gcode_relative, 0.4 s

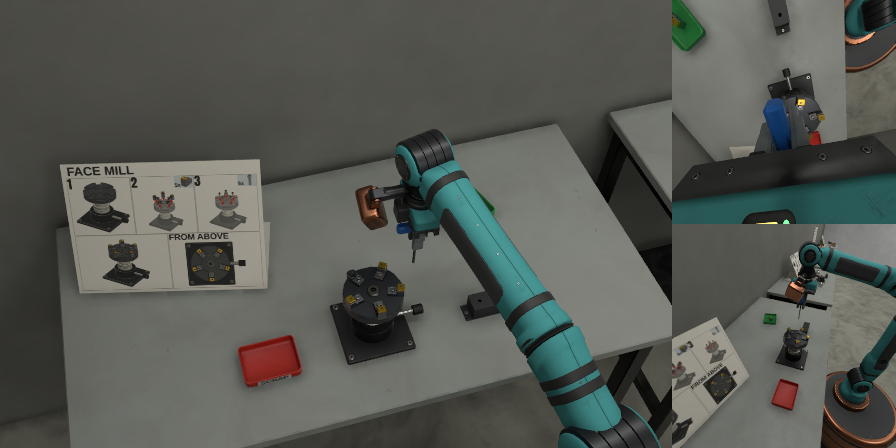R 464 275 1147, -1 1 -100, -95 -31 1, 15. Camera -487 310 2374, 62 8 -78, 10 -99 -2

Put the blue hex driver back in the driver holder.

G91 G1 X11.4 Y-53.5 Z-18.8 A-0.1 B-0.1 C-44.6 S0.3
